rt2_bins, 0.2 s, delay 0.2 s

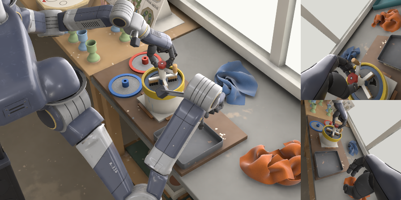R 422 -291 300, 0 0 -100, 71 70 0, 28, tips 15 25 124, 23 68 125, 6 68 125, -10 40 66, -21 39 60. L 525 68 203, 0 0 -100, -90 43 0, 22, tips 15 -29 124, 24 -66 125, 6 -67 124, -10 -40 63, -21 -39 56. Base. Camera -133 -1003 1253, 35 63 -70, 84 -54 -6

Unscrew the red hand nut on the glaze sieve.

0 128 128 128 128 128 128 180 128 128 128 128 128 128 128 128 128 128 128 128 128 128 128 128 128 128 128 129 153 237 128 128 128 128 127 128 128 128 128 128 128 127 128 128 127 128 128 128
